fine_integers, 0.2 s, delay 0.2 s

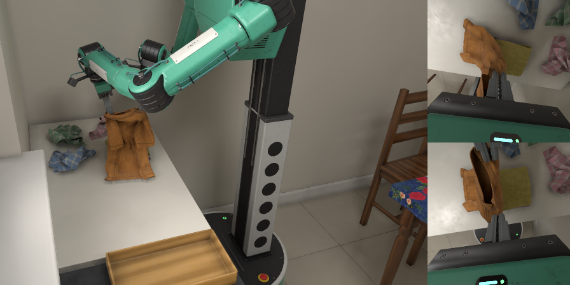R 357 -96 996, 21 0 -98, 0 -100 0, 2. L 473 -102 994, -21 2 -98, 0 -100 -2, 3. Base. Camera 680 1265 1633, -36 -79 -49, -92 38 7
35727,-9636,99604,31199,24,3272,189,47343,-10217,99362,-31071,43,3379,306,0,0,0

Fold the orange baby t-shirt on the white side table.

35547,-10306,99928,31182,5,3256,186,47184,-10853,99622,-31086,60,3363,225,0,-12,-1
